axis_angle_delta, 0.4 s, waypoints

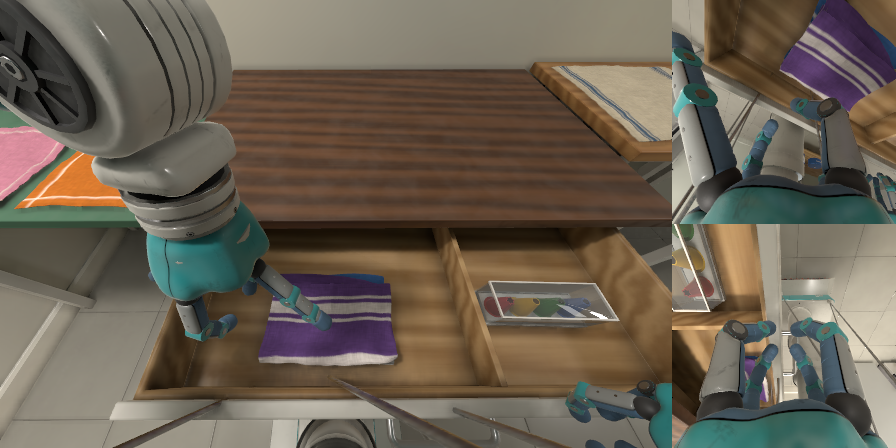R 98 -271 854, 0 0 -100, -69 72 0, 26, tips 0 -21 123, 19 0 122, 0 19 122, -19 0 122. L 215 103 911, -23 6 -97, 94 -26 -24, 24, tips 0 19 123, 96 0 108, 0 -19 123, -95 0 110. Base. Head -1 56. Camera 148 0 1157, 56 -1 -83, -1 -100 0

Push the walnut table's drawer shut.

right position: -3.5 -0.2 -4.6; rotation: -0.01 -1.00 -0.02 17.9; gripper: 3.0; thumb: 0.0 0.0 0.0; index: 0.3 0.0 0.1; middle: 0.0 0.3 0.1; ring: -0.2 0.0 0.0
left position: -0.1 0.0 0.0; gripper: 2.4; thumb: 0.0 0.1 0.0; index: 0.0 0.0 0.0; middle: 0.0 -0.1 0.0; ring: -0.2 0.0 -0.2
base: 0.0 0.0 0.0
